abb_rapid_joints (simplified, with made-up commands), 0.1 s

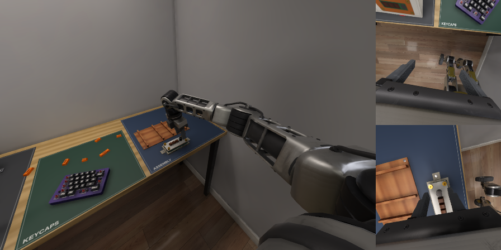R joints 72 27 -71 60 -120 96 112, 576 -250 883, 3 -20 -98, -99 -14 0, 45. L joints 0 115 17 129 -60 87 -139, 297 312 1081, 0 0 -100, 0 -100 0, 110. Torso joints 411. Base. Head -29 36. Camera 117 -42 1301, 71 -39 -58, -48 -88 0
T_ROB_R: MoveAbsJ [72.4,26.8,-71.3,60.4,-119.6,95.8,111.9], v10, fine, tool0;
T_ROB_R: g_MoveTo 45.3;
T_ROB_L: MoveAbsJ [0.2,114.9,16.7,128.6,-60.4,86.8,-138.5], v10, fine, tool0;
T_ROB_L: g_MoveTo 110.0;
Set_torso [411.4];
Set_base [0.0,0.0,0.0];
Set_head [-28.6,35.6];

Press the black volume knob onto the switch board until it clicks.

T_ROB_R: MoveAbsJ [71.2,28.8,-66.4,58.4,-113.0,93.8,107.2], v200, fine, tool0;
Set_head [-28.5,35.6];
